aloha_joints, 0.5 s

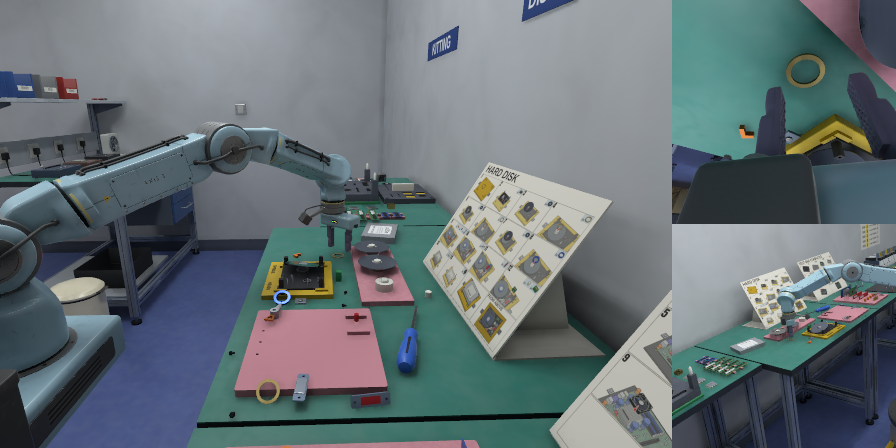R joints 48 67 1 46 -24 80 -29, 530 -521 856, 0 0 -100, -65 -76 0, 47. Torso joints 502. Base. Camera -508 -496 1219, 96 -3 -29, -3 -100 0
[0.844, 1.169, 0.023, 0.795, -0.421, 1.397, -0.514, 0.65, 0.502, 0.000, 0.000, 0.000]

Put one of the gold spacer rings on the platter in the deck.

[0.846, 1.190, 0.026, 0.798, -0.414, 1.366, -0.511, 0.53, 0.502, 0.000, 0.000, 0.000]
